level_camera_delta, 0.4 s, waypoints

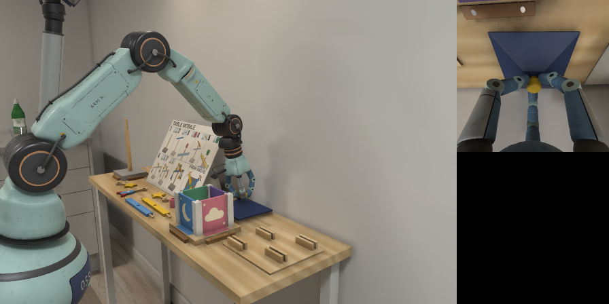R 43 403 1172, 20 97 13, -6 -12 99, 19, tips 0 -15 146, 16 10 147, -16 9 146. Base. Camera 462, 0 21 98, 100 2 0

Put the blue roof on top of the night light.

R500486500500500500484t500519489i477485485m523487485 B500500500
